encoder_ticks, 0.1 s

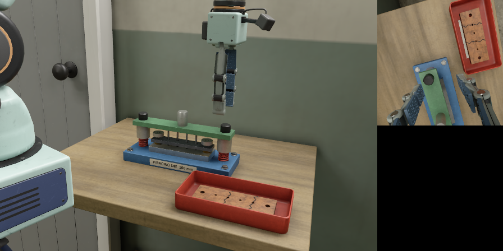R joints 5 19 -11 107 4 53 55, 471 -110 177, 1 -1 -100, -95 -31 0, 64. Torso joints 383. Base. Camera -134 -499 355, 74 59 -31, 63 -77 3
2101,2267,1924,3271,2093,2653,2668,64,383,0,0,2048

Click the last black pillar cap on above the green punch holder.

2112,2201,1913,3297,2080,2696,2652,97,383,0,0,2048
